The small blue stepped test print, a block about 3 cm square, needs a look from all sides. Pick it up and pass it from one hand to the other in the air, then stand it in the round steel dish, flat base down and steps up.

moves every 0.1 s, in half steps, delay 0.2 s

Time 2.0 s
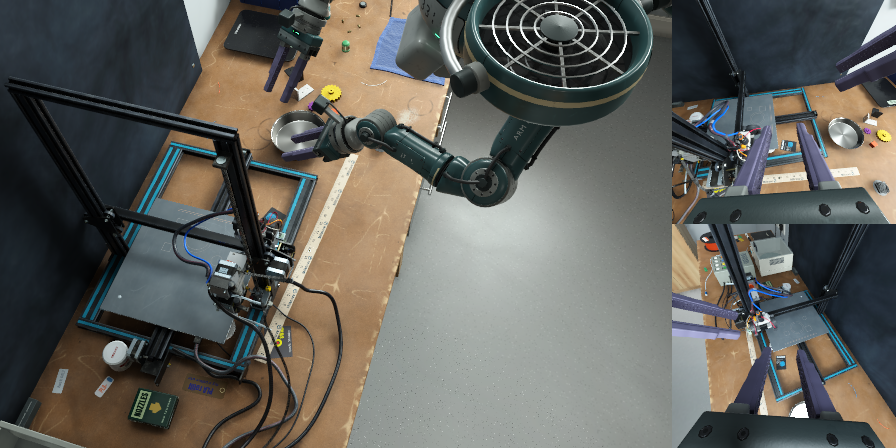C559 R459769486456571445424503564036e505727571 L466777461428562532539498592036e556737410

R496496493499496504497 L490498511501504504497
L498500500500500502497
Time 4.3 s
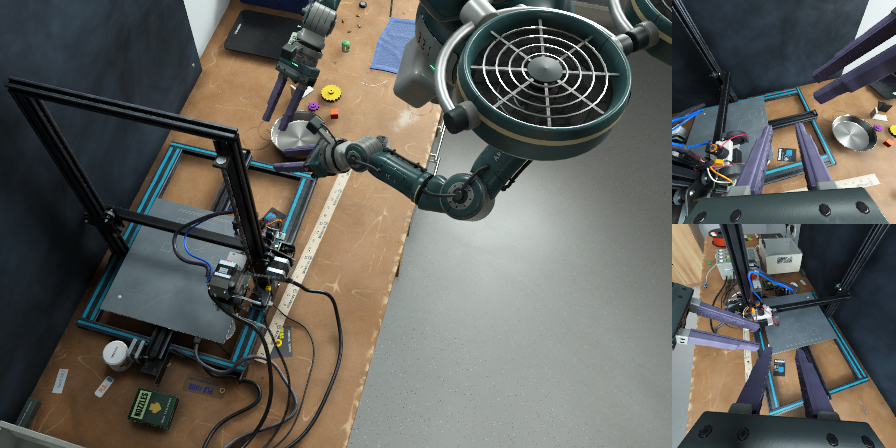C559 R457789482456568441420500559033e504749569 L461798466427557537545500589033e550754413

R500544500e500544500 L500544500e500544500
R500546500e500544500 L500546500e500546500
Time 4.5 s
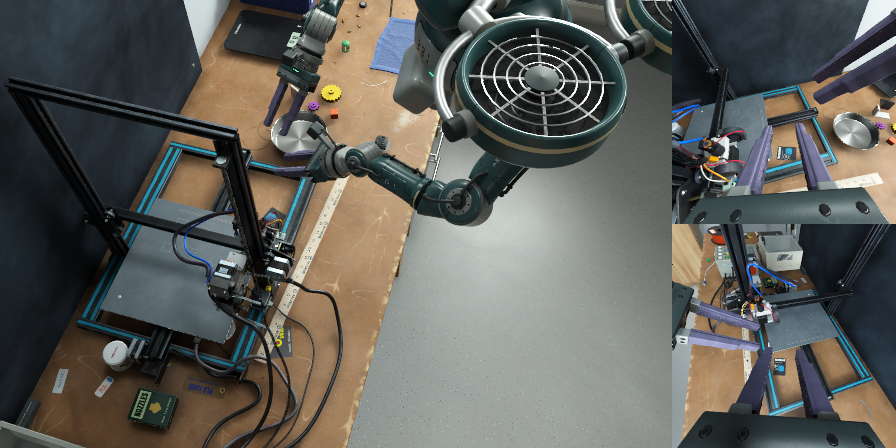C559 R457793482456568441420500559033e504753569 L461803466427557537545500589033e550758412

R500544500e500544500 L500544500e500544500
R500544500e500544500 L500544500e500544500
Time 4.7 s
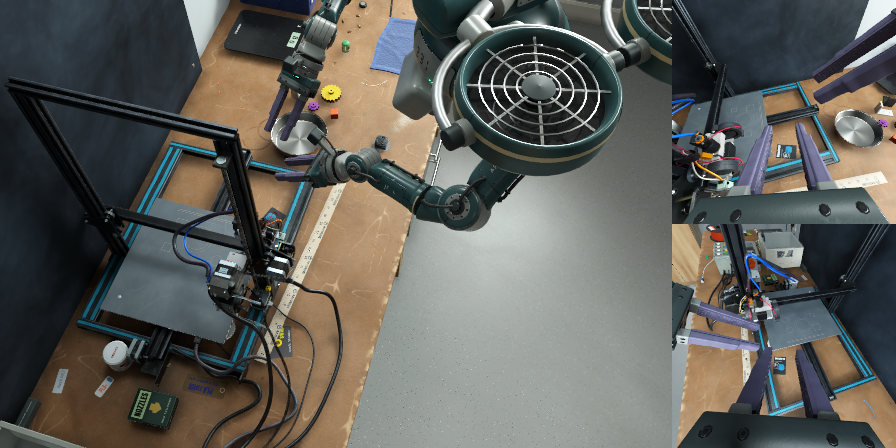C559 R457798482456568441420500560033e504758569 L461807466427557537545500589033e550763413

R500542500e500544500 L500542500e500544500
R500544500e500544500 L500544500e500544500
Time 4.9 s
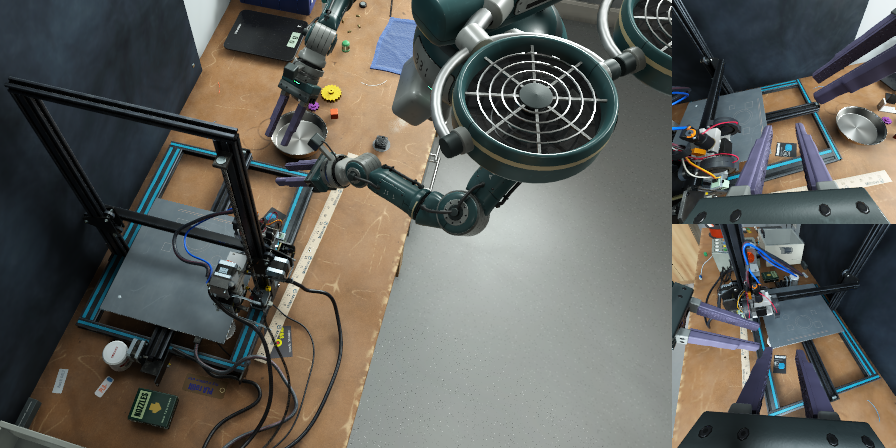C559 R457803482456568441420500560033e504762569 L461812466427557537545500589033e550767413

R500544500e500544500 L500544500e500544500
R500544500e500544500 L500544500e500544498
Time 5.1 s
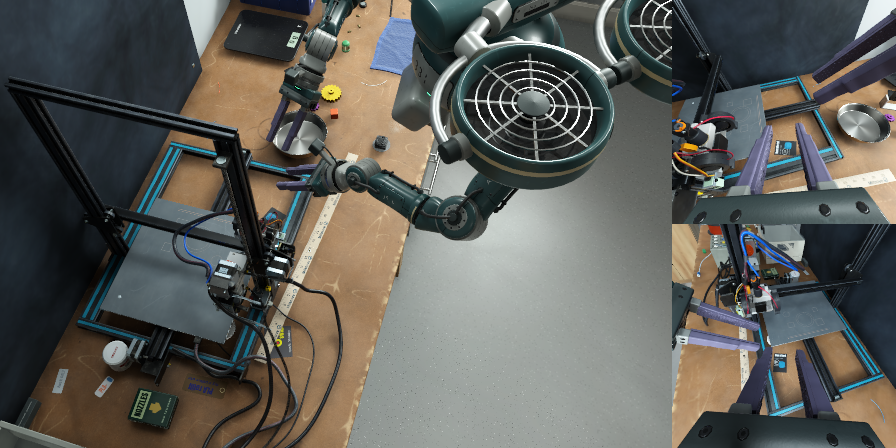C559 R457807482456568441420500559033e504767569 L461816466427557537545500589033e550772413

R500544500e500544500 L500544500e500544500
R500542500e500542502 L500544500e500544500
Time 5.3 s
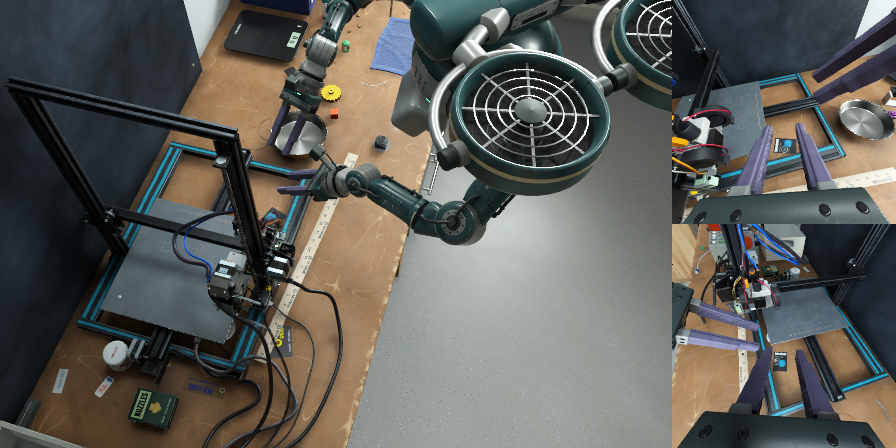C559 R457811482456568441420500559033e504771569 L461821466427557537545500589033e550776413

R500544500e500544500 L500544500e500544500
R500544500e500544500 L500544500e500544500
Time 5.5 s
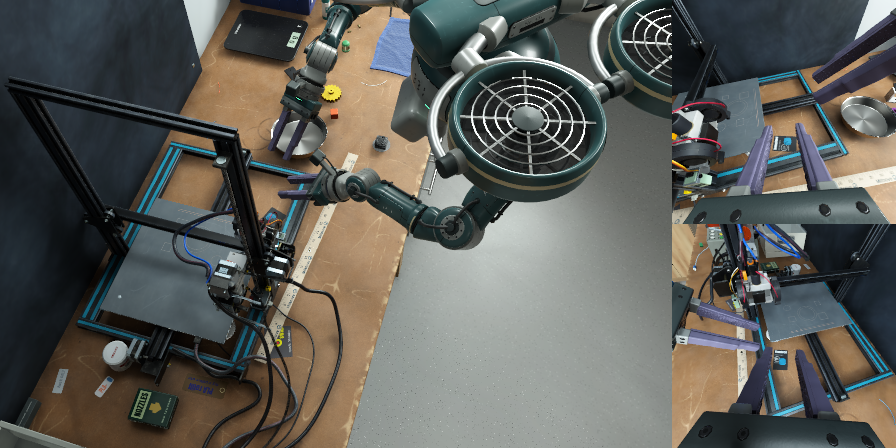C559 R457816482456568441420500560033e504775569 L461825466427557537545500589033e550780413

R500544500e500544500 L500544500e500544500
R500542500e500544500 L500542500e500544500
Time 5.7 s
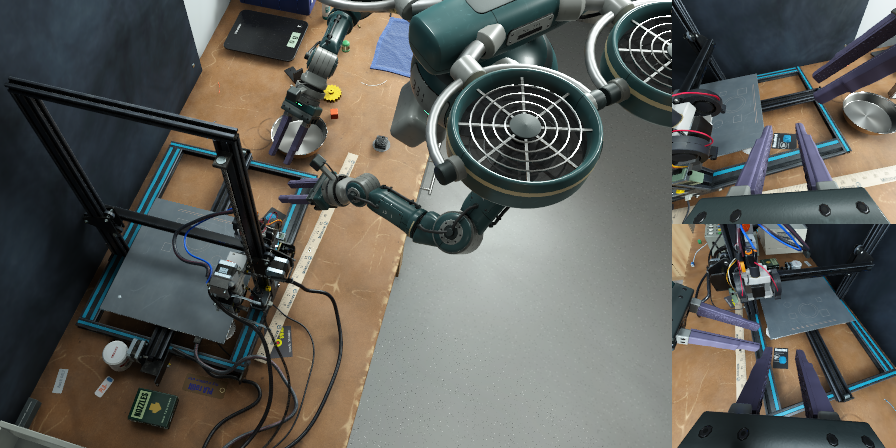C559 R457820482456568441420500559033e504780569 L461829466427557537545500589033e550785413

R500544500e500544500 L500544500e500544500
R500542500e500542500 L500542500e500542498
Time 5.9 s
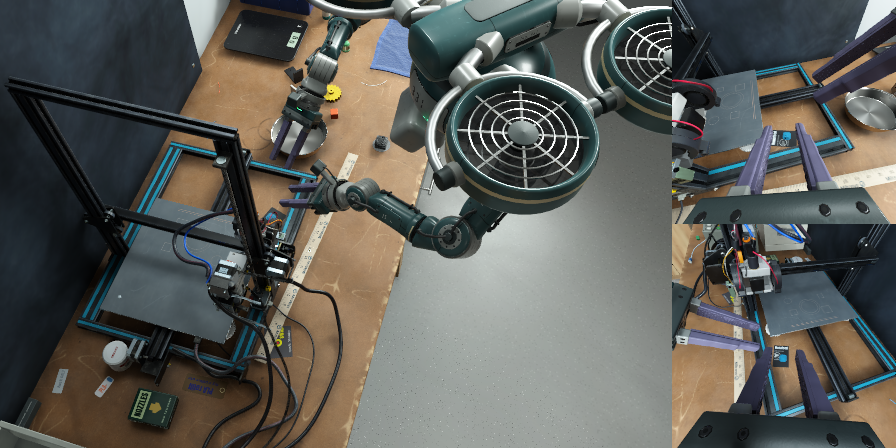C559 R457825482456568441420500560033e504784569 L461834466427557537545500589033e550789413

R500544500e500544500 L500544500e500544500
R500544500e500544500 L500544500e500544500
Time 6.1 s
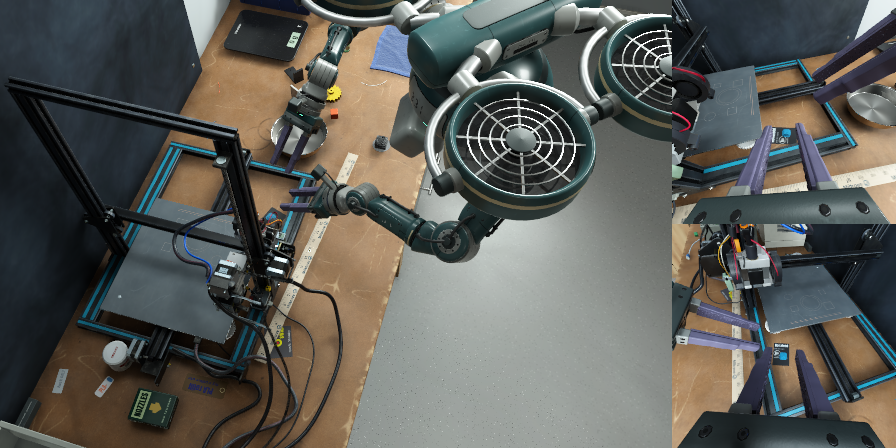C559 R457829482456568441420500559033e504789569 L461838466427557537545500589033e550794413

R500544500e500544500 L500544500e500544500
R500542500e500542502 L500540500e500542498
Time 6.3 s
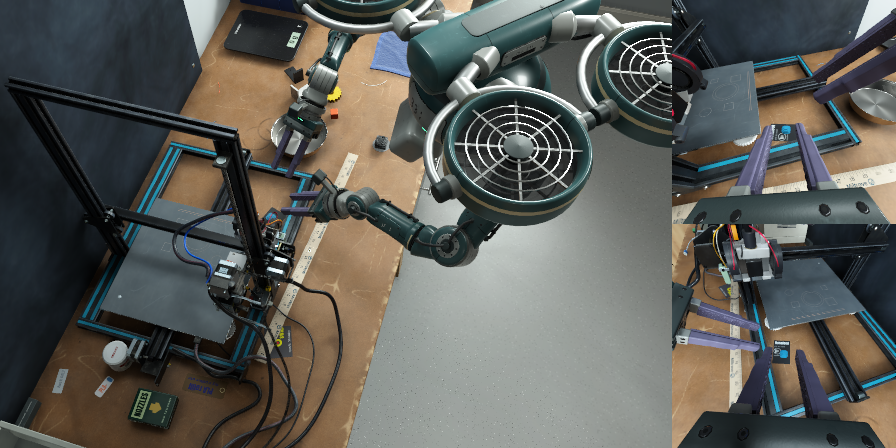C559 R457833482456568441420500560033e504793569 L461842466427557536545500589033e550798413

R500536500e499540502 L500536500e499542496
R500526500e499536502 L500528500e499536496
